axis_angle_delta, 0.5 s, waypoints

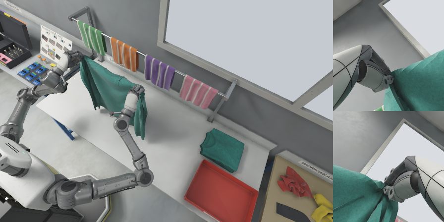R 710 -219 632, 94 12 -32, 32 5 95, 0, tips 19 50 132, 25 60 135, 7 59 135, -12 54 132. L 708 219 631, 94 -11 -32, -31 4 -95, 0, tips 19 -50 131, 19 -63 135, 6 -57 133, -12 -57 132. Base. Camera 186 -625 1461, 50 20 -84, 52 -85 11

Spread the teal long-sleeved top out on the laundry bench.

right position: 2.8 -0.1 -0.1; rotation: -0.05 0.07 1.00 17.8; thumb: 0.4 3.3 -2.0; index: -0.4 -2.4 -1.1; middle: -0.1 -1.3 -0.6; ring: 0.0 0.0 0.0
left position: 2.8 0.0 0.0; rotation: 0.07 0.09 -0.99 18.2; thumb: 0.4 -3.2 -1.9; index: 0.3 2.3 -1.0; middle: 0.0 0.7 -0.4; ring: 0.0 0.0 0.0
